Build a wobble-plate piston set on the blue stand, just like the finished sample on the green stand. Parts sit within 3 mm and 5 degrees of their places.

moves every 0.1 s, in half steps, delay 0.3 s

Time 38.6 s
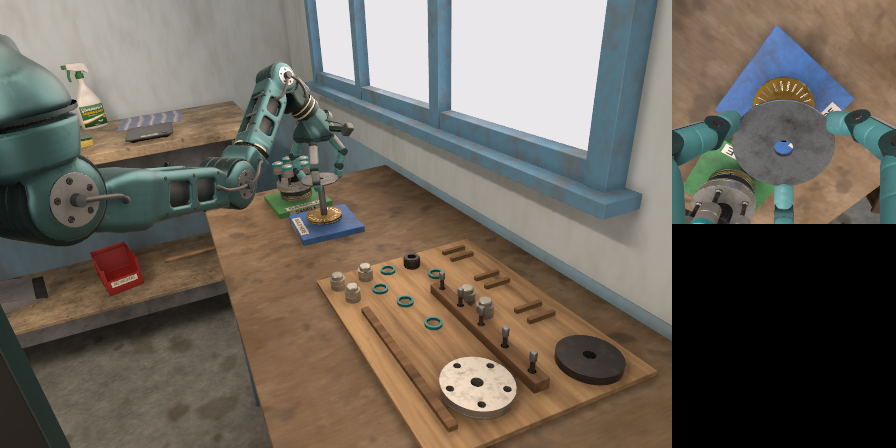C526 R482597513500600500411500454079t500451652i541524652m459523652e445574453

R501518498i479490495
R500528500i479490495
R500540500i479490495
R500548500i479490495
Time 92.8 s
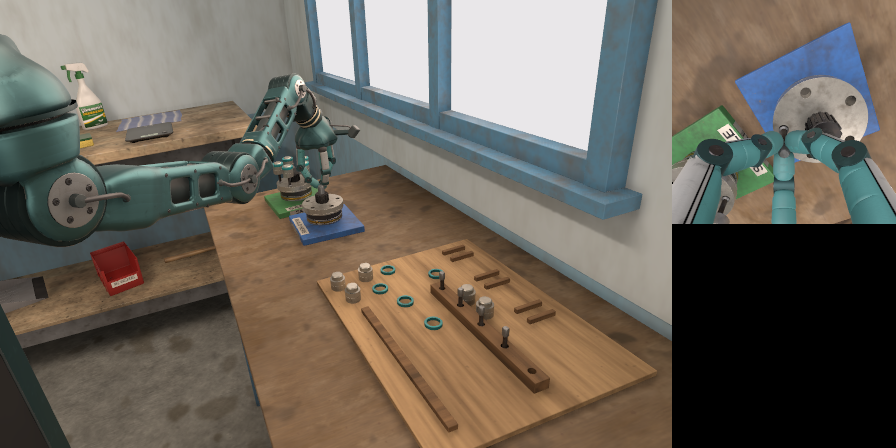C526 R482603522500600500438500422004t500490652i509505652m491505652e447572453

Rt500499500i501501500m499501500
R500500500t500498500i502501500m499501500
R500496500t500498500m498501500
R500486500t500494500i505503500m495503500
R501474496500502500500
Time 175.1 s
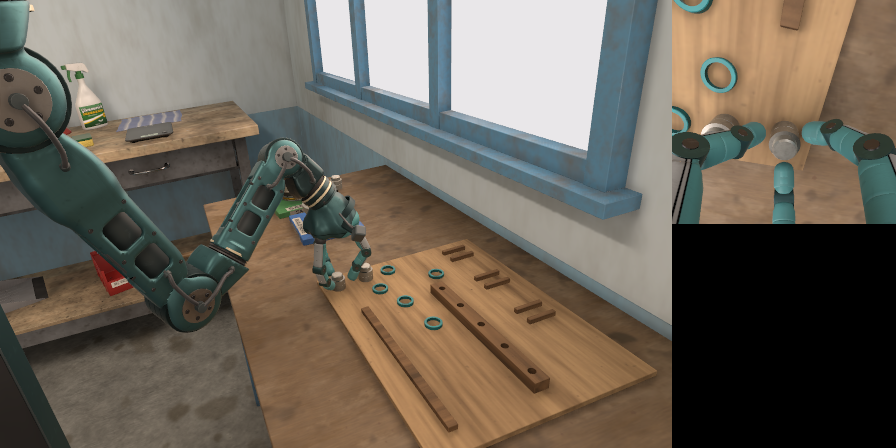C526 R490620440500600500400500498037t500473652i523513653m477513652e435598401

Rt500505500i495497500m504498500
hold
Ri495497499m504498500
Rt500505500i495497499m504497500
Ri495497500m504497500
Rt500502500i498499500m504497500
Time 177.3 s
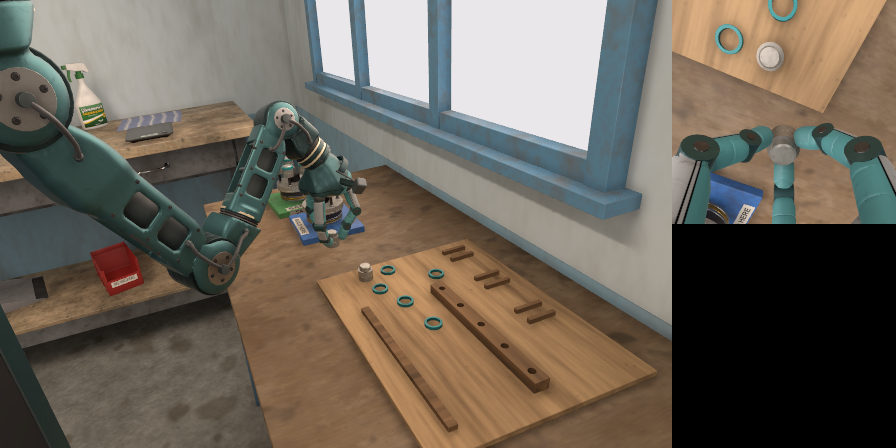C526 R489606459500600499403500475022t500480652i516509652m483510652e441592414

R490458594500472500500
R490460594502474501500
R490462594502474501500
R488464594502474499500
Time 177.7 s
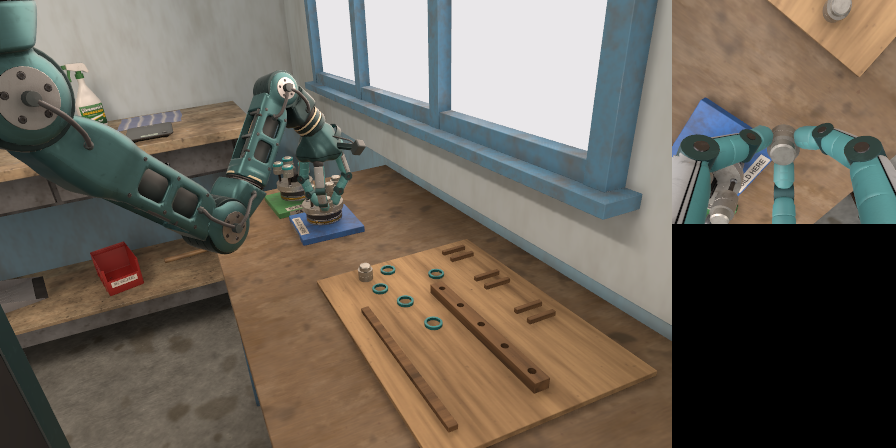C526 R487596479500600499411499454022t500480652i516509652m483510652e444582427

R487470596502476499500
R489476598502476501500
R490488594502476501500
R492504587502480499500
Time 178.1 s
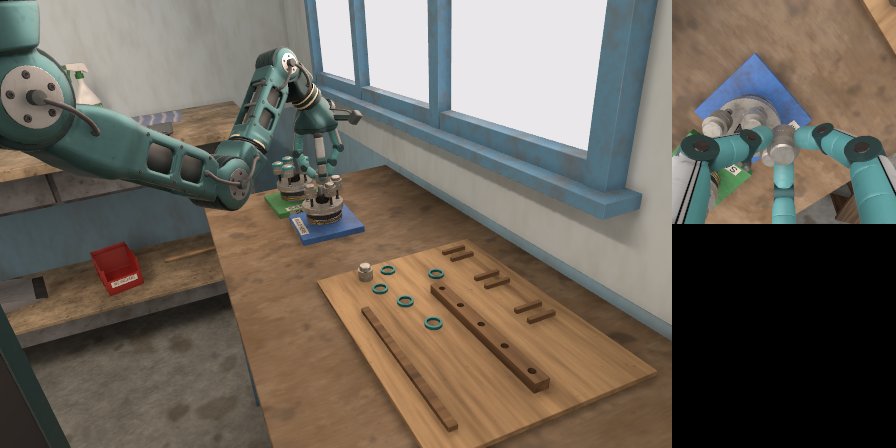C526 R485588500500600499422499438022t500480652i516509652m483510652e446569440

R493520564502486499500
R497532534502492501500
R499530512
hold
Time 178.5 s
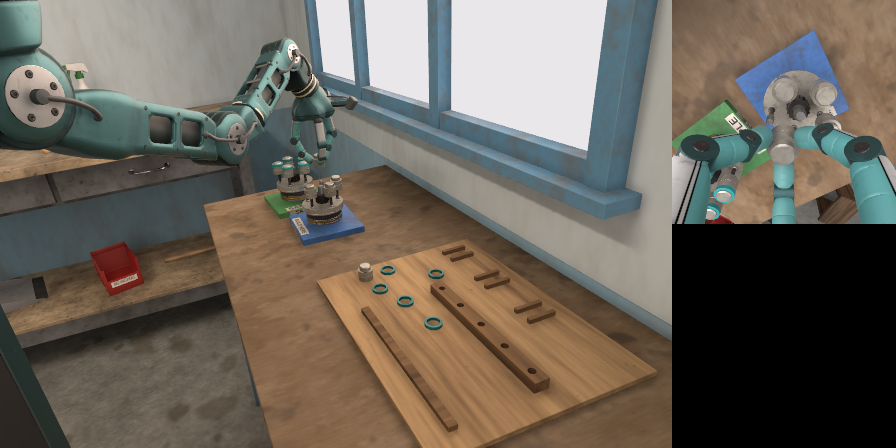C526 R483587520500600499433499426022t500480652i516509652m483510652e446553450

R501504498502500499500
hold
hold
hold
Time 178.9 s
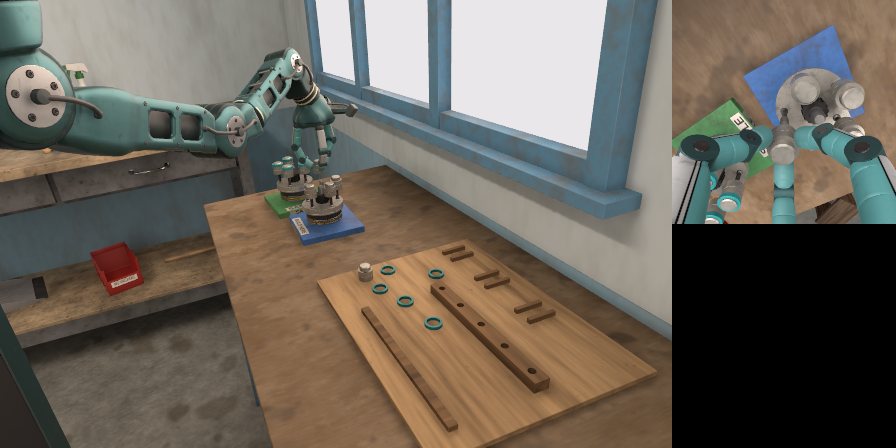C526 R482591523500600500435499424022t500480652i516509652m483510652e445550451

R502508499
R504518499
R502522499
R500522500
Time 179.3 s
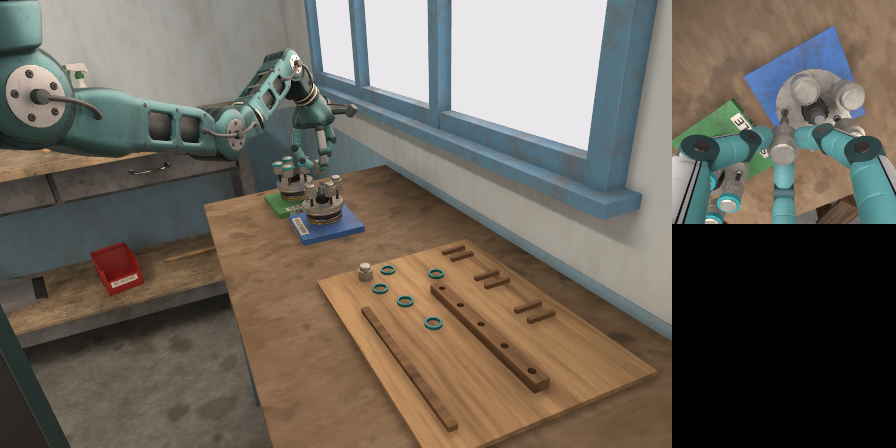C526 R482592522500600500435500424022t500480652i516509652m483510652e445551451

R500520500
R500516500
R501516498
R500516500
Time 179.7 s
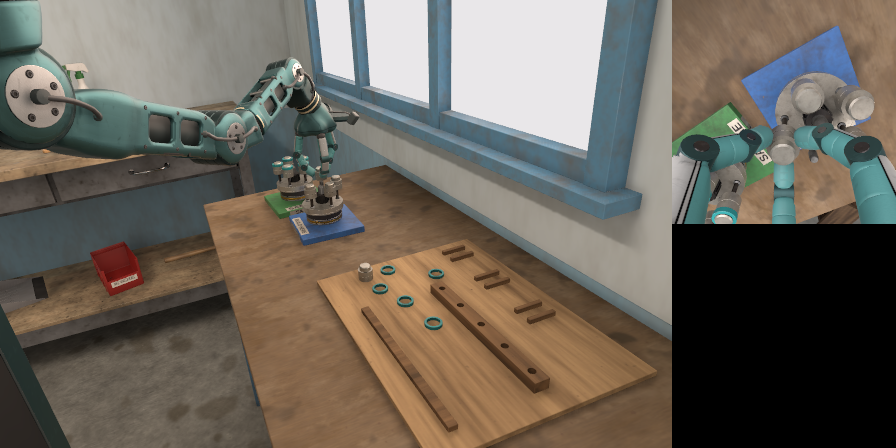C526 R483596522500600500435500424022t500480652i516509652m483510652e445552450

R500510500
Rt500513494i486491492m515490492
hold
hold
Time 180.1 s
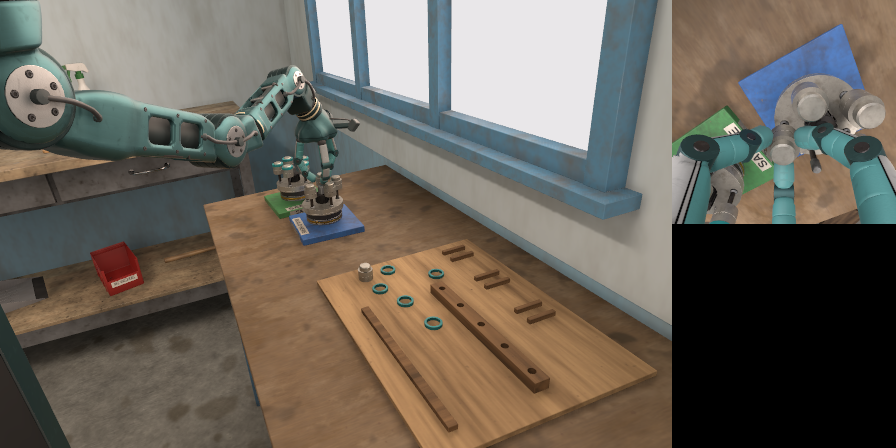C526 R483600522500600500435500424022t500480652i516509652m483510652e445554450

R500500500500498500500t500506497i493495496m508495496
Rt500499500i499500500m501500500
Ri501500500m499500500
R500500500500502500500t500499500i501501500m499501500
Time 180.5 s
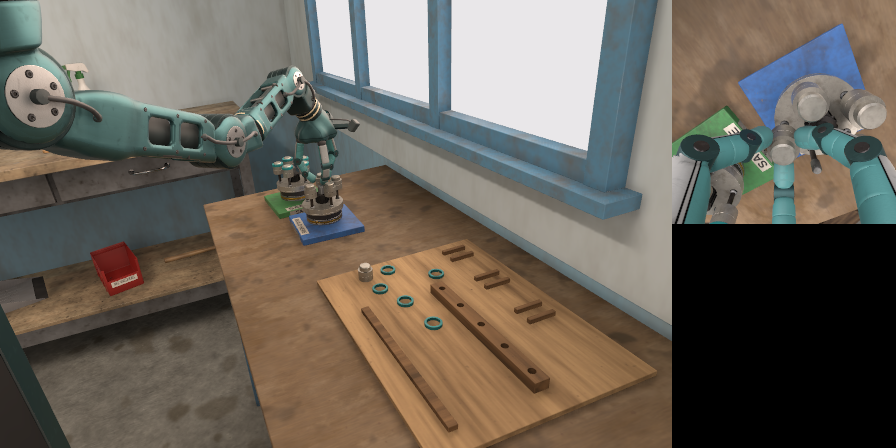C526 R483600522500600500435500424022t500480652i516509652m483510652e445554450

R500498500t500498500i502501500m498501500
R500496500t500497500i502501500m498501500
R500488500t500495500i504503500m496502500
R501478496t500497500
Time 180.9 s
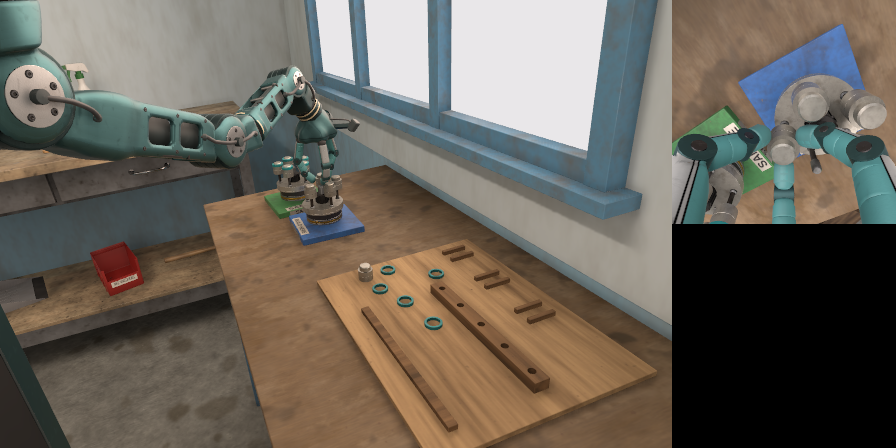C526 R483600522500600500435500424026t500478652i518510652m481511652e445554450

R504462486500504500500t500498500i503502500
R510452471500508500500
R517466442500516500500
R526490416500524500500
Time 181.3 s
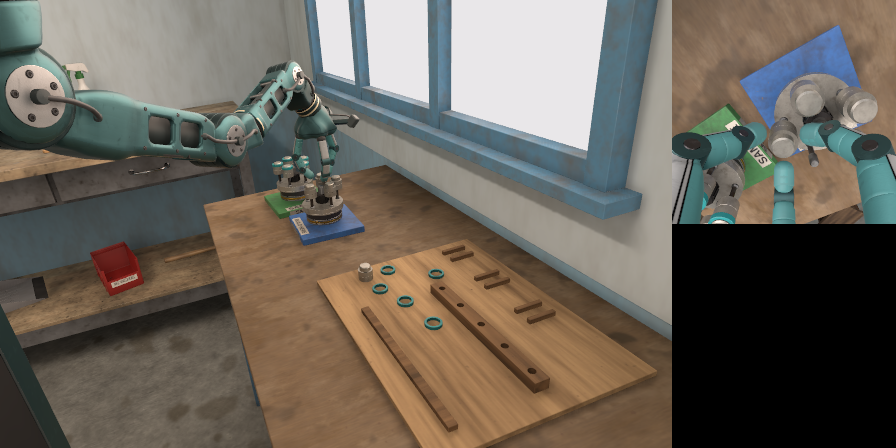C526 R483596522500600500434500424035t500474652i522513652m478513652e445553450

R529510404498528501500
R530520402498530501500
R529528404498530501500
R529532406498530499500
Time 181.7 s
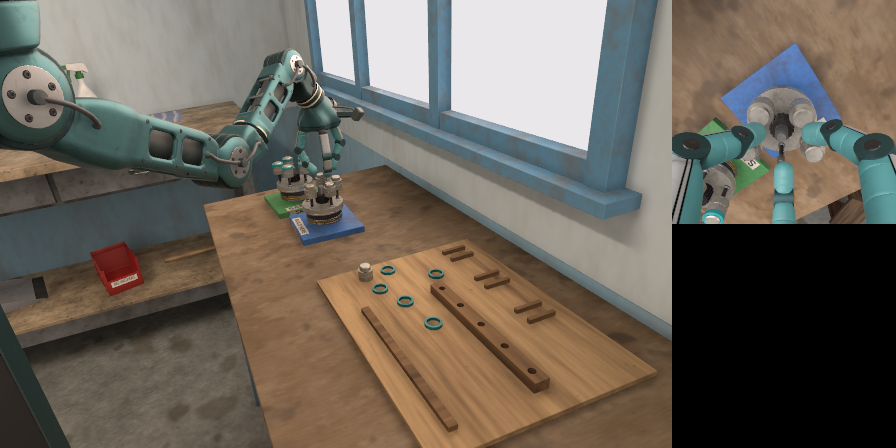C526 R487591508501600501425501434036t500473652i523513652m477513653e446561445

R527534406498530499500
R527536406499530502500
R528536408499530502500
R528536408498530499500
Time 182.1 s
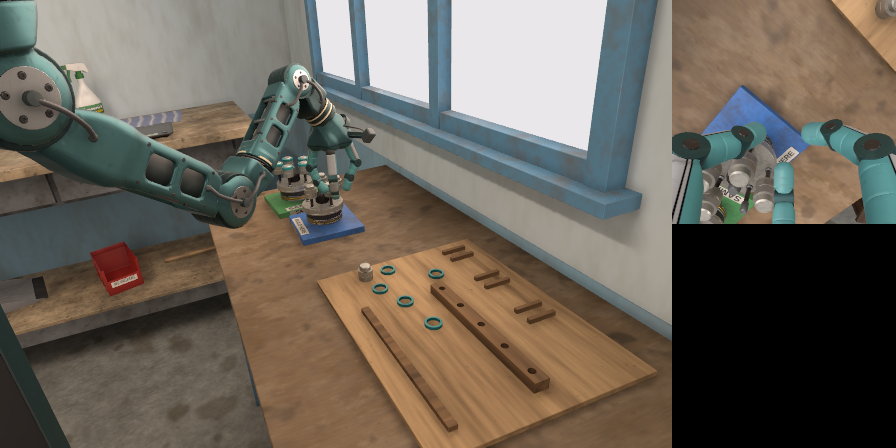C526 R493597487500600500412501453036t500473652i523513652m477513653e447574434

R528536408498530499500
R528534410498530499500
R524528415498528499500
R522522423498526499500
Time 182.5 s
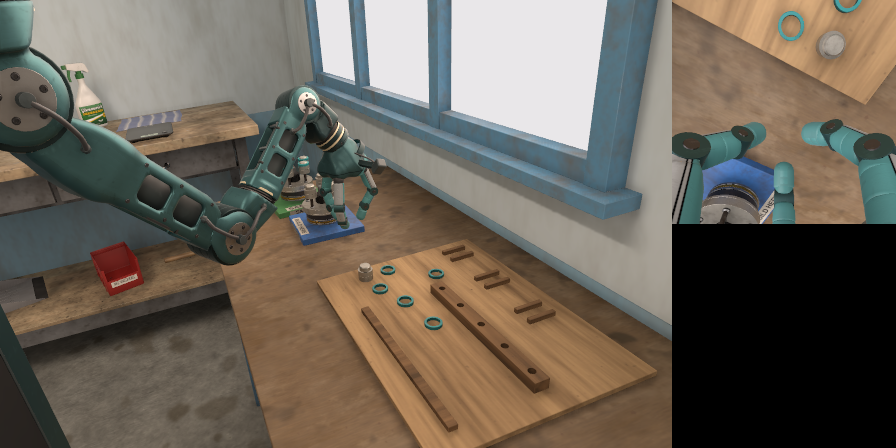C526 R498604467500600501403500474036t500473652i523513652m477513653e447584422

R517518444500518500500
R511516468500510500500
R504510486
R501504496
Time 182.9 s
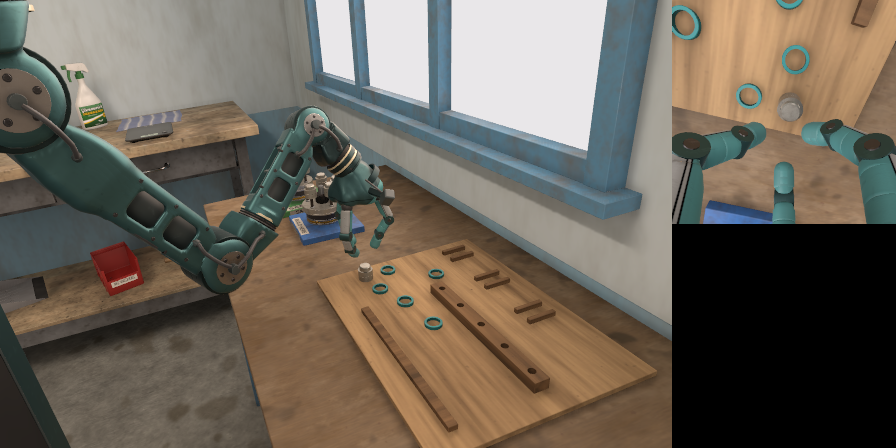C526 R503610449500600500400500494036t500473652i523513652m477513653e447590412

R500500500
hold
R500502500
R499518502
R498534501
R498540499
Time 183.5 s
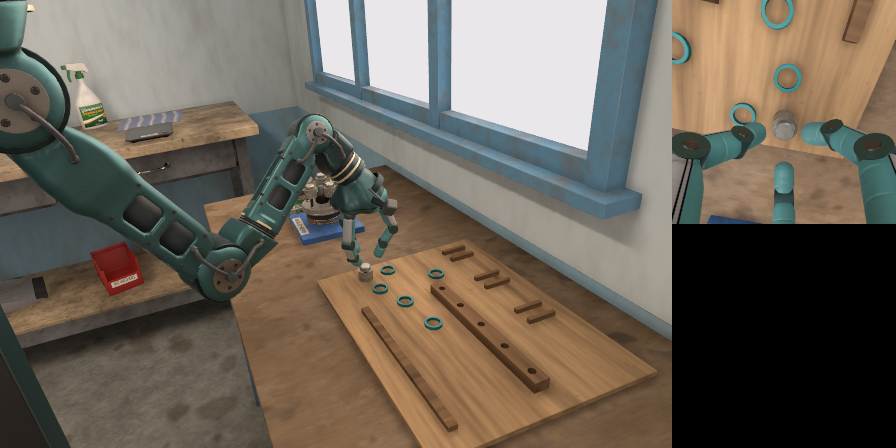C526 R504612446500600500400500497036t500473652i523513652m477513652e446592409

R500536500
R500520500
R500508500
hold
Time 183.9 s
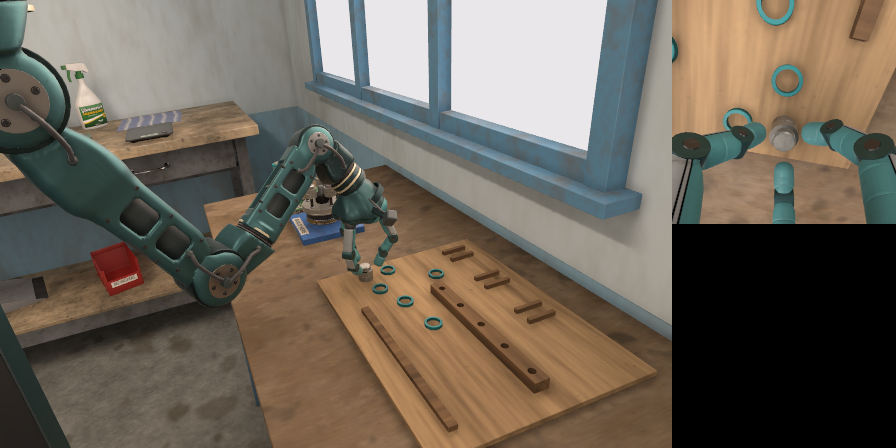C526 R504618446500600500400500497036t500473652i523513652m477513653e444593407

hold
Rt500503500i498499500m502499500
Rt500505500i496498500m504497500
Rt500505500
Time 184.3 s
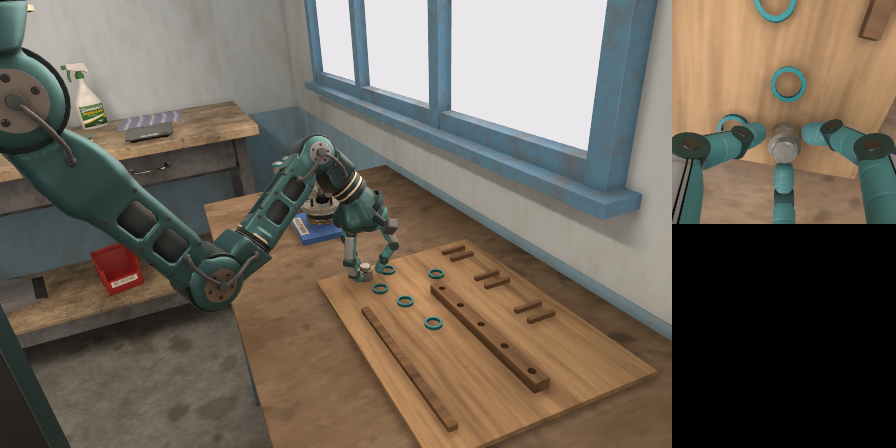C526 R504621447500600500400500497036t500473652i523513652m477513652e443594406

Rt500505500i496498500m504497500
Rt500505500i496498500m505497500
Rt500500499i499500500
Rt500501499i499499499m501499499
Rt500506497i492496496m507496496
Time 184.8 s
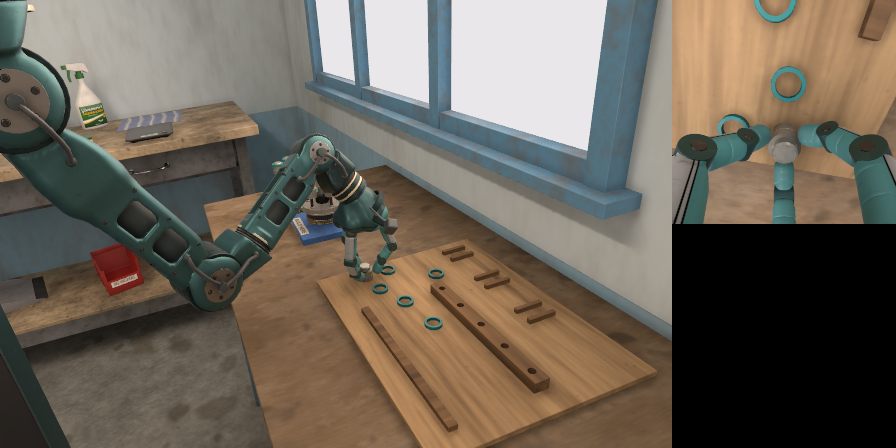C526 R504621447500600500400500497027t500479653i520511652m481511653e443594406

Rt500512495i486492493m512493493
Rt500510496i488493494
R500498500m511494495
R500490500
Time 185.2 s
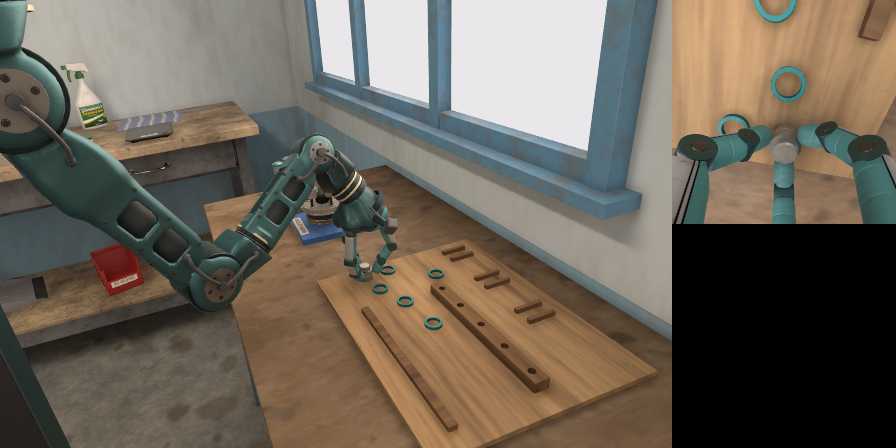C526 R504621447500600500400500497025t500479652i519511652m483510652e443594406

R499480502
R495468511
R490458522
R482454539500498500500
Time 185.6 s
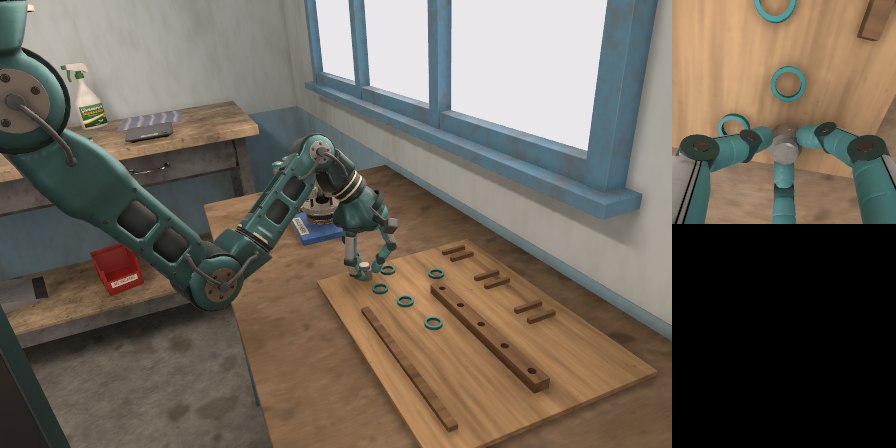C526 R504620447500600500400500497023t500481652i518511652m484509652e443594406

R473452555
R467450570499496502500
R464450582
R461452585
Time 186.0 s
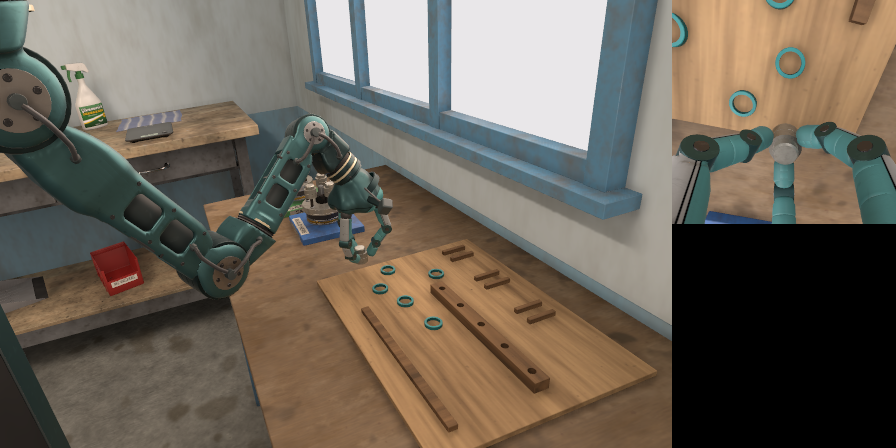C526 R502612451500600500400500496023t500481652i518511652m484509652e445591411

R459456586500498500500
R458458588
R460460591
R460464591500502500500
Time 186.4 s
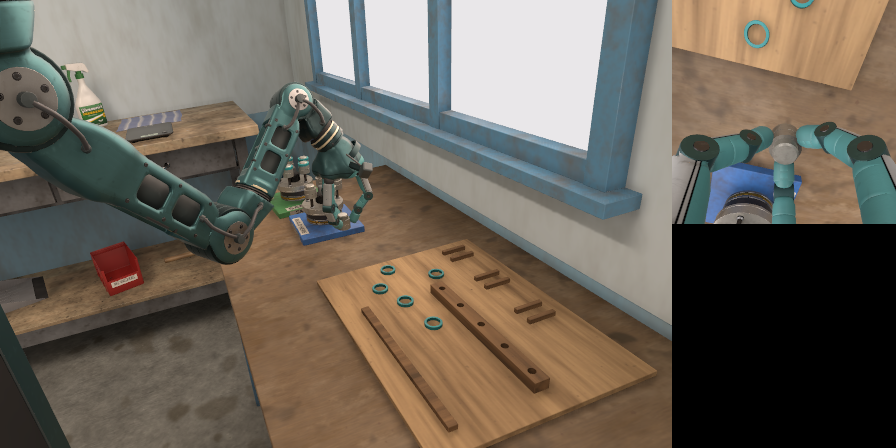C526 R494601468500600500400500494023t500481652i518511652m484509652e446583424

R458468590
R457472592502502501500
R457476592502504501500i488492494m511493494
R458486588t500511496i486491493m513492493
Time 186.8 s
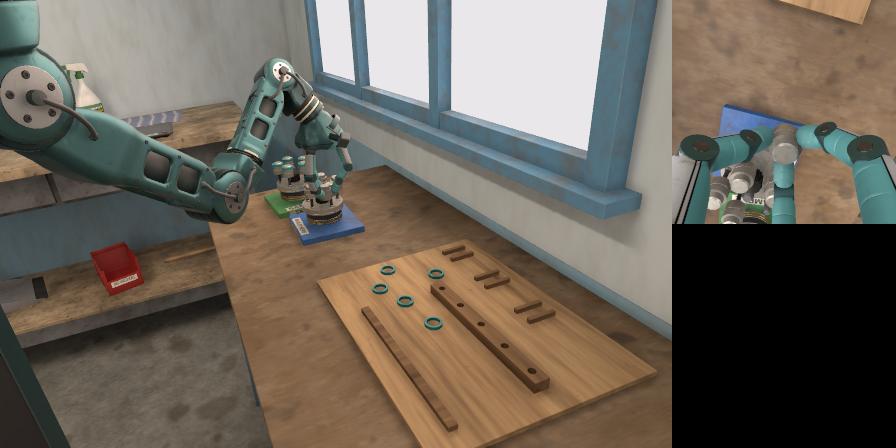C526 R486593488500600499400500494023t500481652i518511652m484509652e443572438

R463498577500504500500t500512495i485490492m515492492
R476514552t500513495i484490492m515491492
R488524528502502499500i484490492
R497520512i484490492
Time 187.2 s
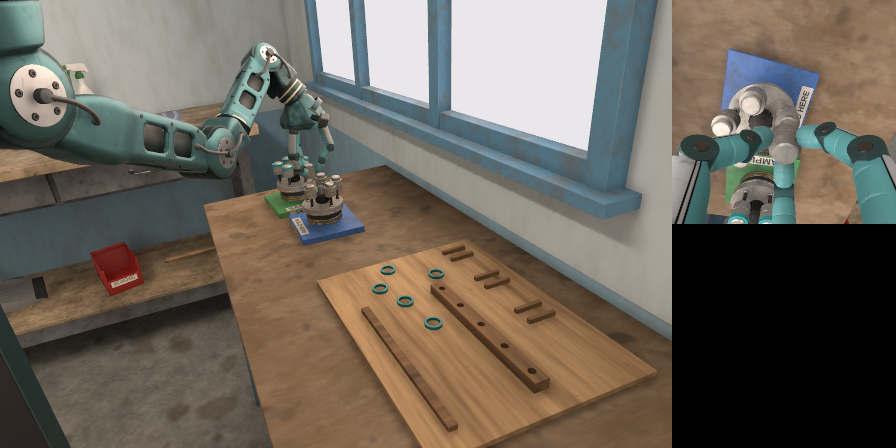C526 R477588508500600500400500496023t500481652i518510652m484509652e439556451

hold
hold
Ri484489491
R501502498i484489491
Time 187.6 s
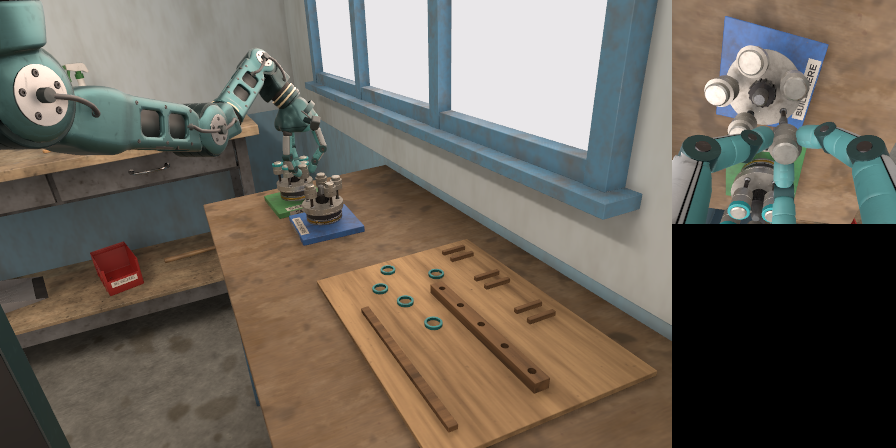C526 R473591516500600500400500498022t500481652i518510652m484509652e437549455

R501510498i484489491
R502518499i484489491
R502522499i484489491
R502520499i484489491
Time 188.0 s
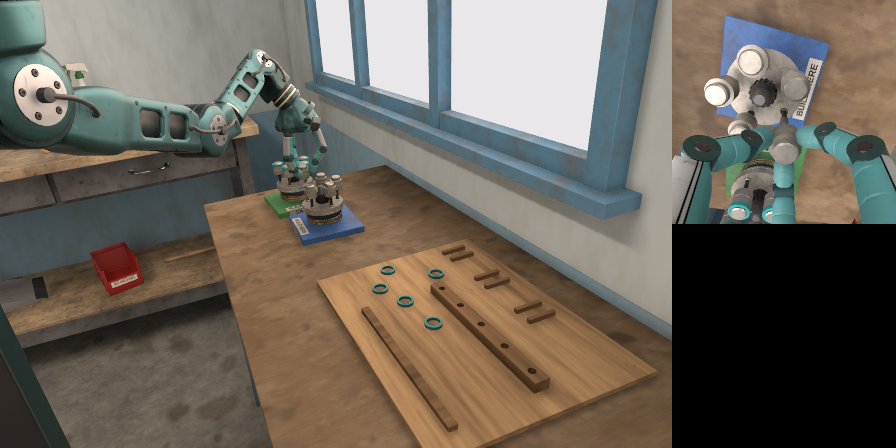C526 R473592516500600500400500498022t500481652i518510652m484509652e437550454

R500518500i484489492
R500516500i484489492
R500518500i484489491
R500516500i484489491
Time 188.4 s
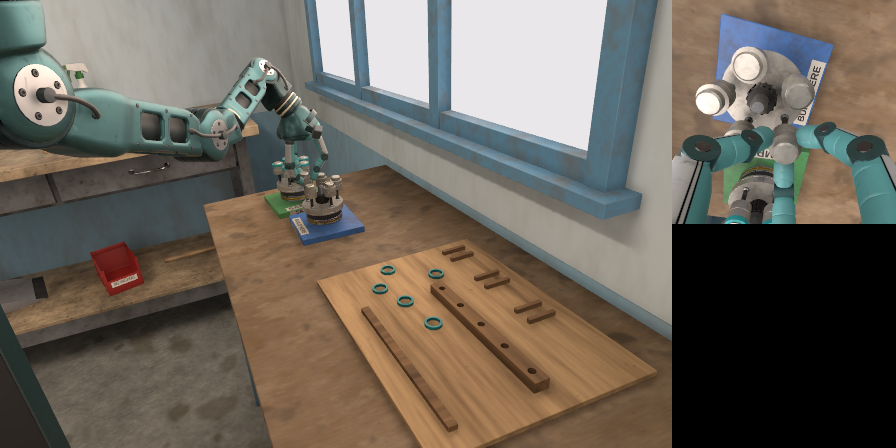C526 R474596516500600500400500498022t500481652i518510652m484509652e437551454

R501510498i484489491
Ri484489491
Ri484489491
Ri484489491
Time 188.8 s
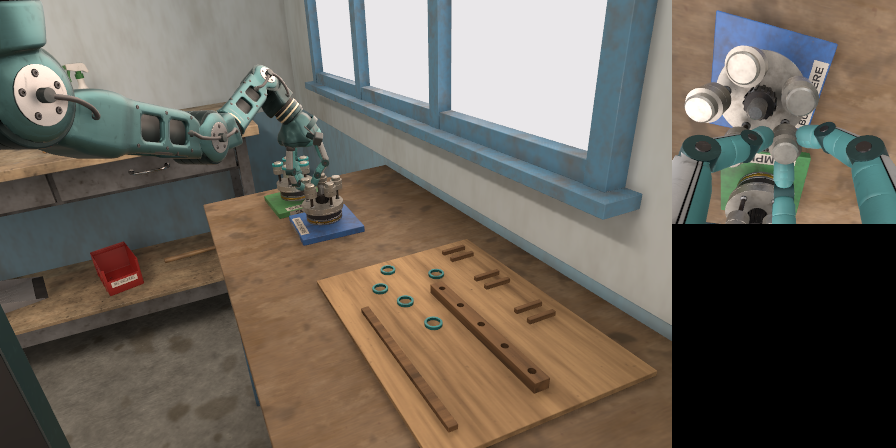C526 R474600516500600500400500498022t500481652i518510652m484509652e437552453

Ri484489491
Ri484489491
Rt500506497i492494496m508496496
R500500500500498500500t500501500i499500500m501500500
Rt500499500i501500500m499500500
R500500500500500500500t500499500i501501500m499501500
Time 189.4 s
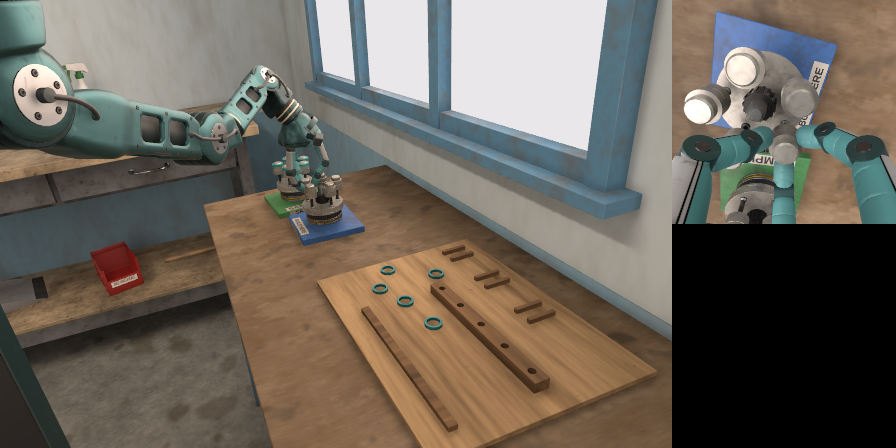C526 R474600516500600500400500498022t500481652i518510652m484509652e437553453

R500500500500502500500t500498500i502501500m498501500
Rt500497500i502501500m498501500
R500488500t500497500i503502500m497502500
R500470500t500497500i501501500
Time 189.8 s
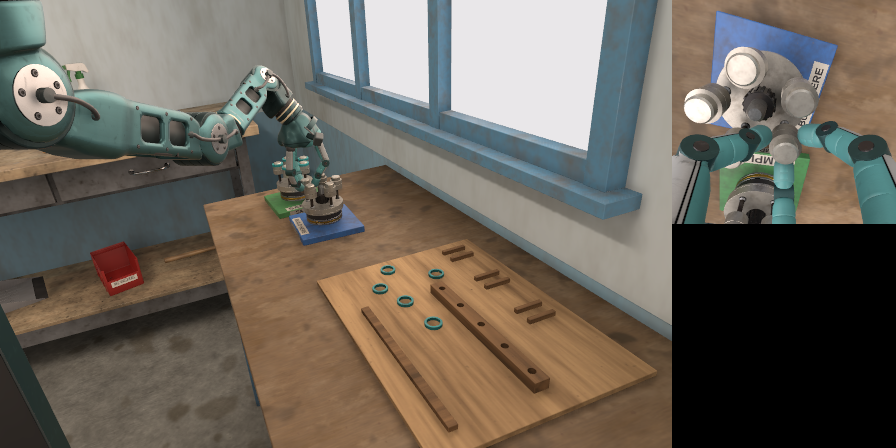C526 R474600516500600500400500497026t500479653i520511653m482510652e436553453

R500456500
R500452500
R500464500
R500482500
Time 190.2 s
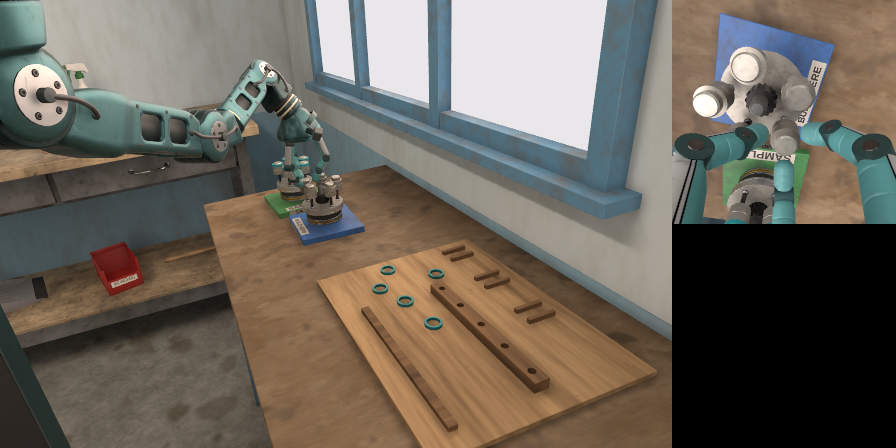C526 R474596516500600500400500498033t500476653i522513653m479512652e437552454

Rm499500500
hold
hold
Rt500497501i503501501m497502501
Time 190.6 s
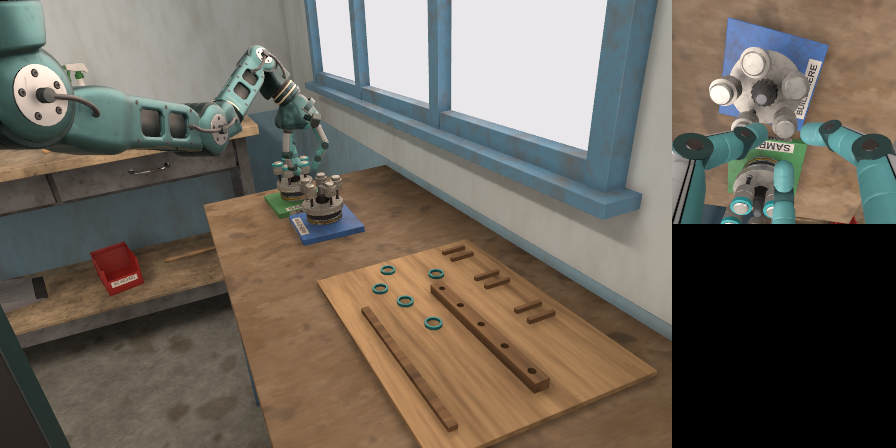C526 R474590516500600500400500498033t500475653i522513653m479512652e437549455

Rt500483504i515508504m485509504
Rt500466505i533519505m467519505
Rt500452500i541524500m457525500
Rt500458496i538522496m462522496
Rt500474495
Rt500488497
